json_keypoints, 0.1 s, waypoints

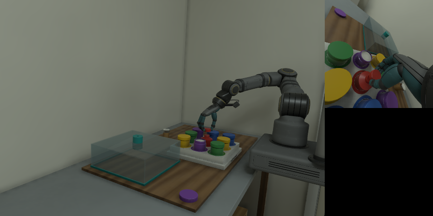R 388 88 132, 2 0 -100, 67 74 1, 26, tips 13 18 104, 18 57 105, 3 57 105. Base. Camera -6 1125 420, 52 -84 -18, -85 -53 4
{"arm": {"points": [386.1, 87.6, 252.4, 372.3, 70.4, 132.2, 403.5, 104.7, 132.7], "thumb": [13.0, 18.5, 104.4], "index": [17.6, 57.4, 105.0], "middle": [3.0, 57.5, 105.3]}, "base": [0.0, 0.0, 0.000]}

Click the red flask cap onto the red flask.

{"arm": {"points": [386.1, 86.8, 247.3, 377.9, 74.9, 127.1, 399.5, 98.6, 127.5], "thumb": [13.1, 28.6, 102.4], "index": [17.3, 51.1, 103.4], "middle": [3.2, 53.2, 104.1]}, "base": [0.6, -0.3, -0.001]}
